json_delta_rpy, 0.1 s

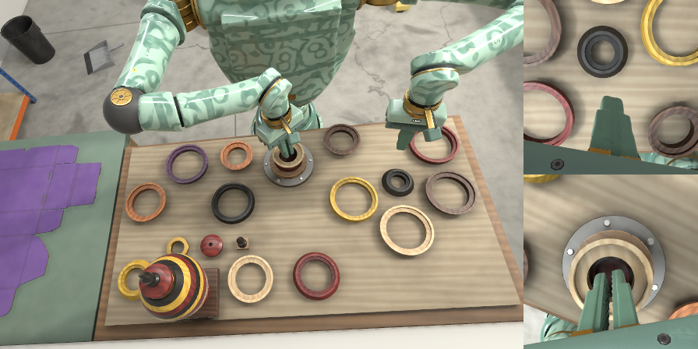R 356 -12 947, 17 12 -98, 58 -82 0, 6. L 392 263 990, 14 -3 -99, -26 -97 -1, 0. Base. Camera 771 -21 1679, -43 -8 -90, 5 99 -11

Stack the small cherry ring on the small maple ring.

{"right": {"position": {"x": -3.3, "y": -12.2, "z": 5.5}, "rotation": {"roll": 0.0, "pitch": 0.3, "yaw": -0.3}, "grip": 0.07}}
